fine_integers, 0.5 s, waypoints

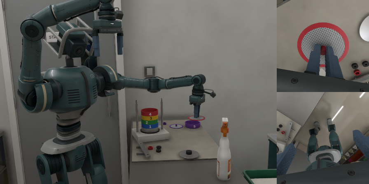R 408 -84 572, 0 0 -100, 0 -100 0, 110. L 455 538 182, -6 0 -100, 8 -100 -1, 11. Base. Camera 1156 -792 601, -64 75 -18, 76 64 -3
40831,-8372,57180,-31413,19,12,11000,45468,53808,18176,-31311,-1190,1002,1097,0,0,0

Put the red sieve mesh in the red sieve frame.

40832,-8366,57164,-31411,25,-7,11000,28014,46250,22369,-31392,-1304,1022,839,-19,14,-2
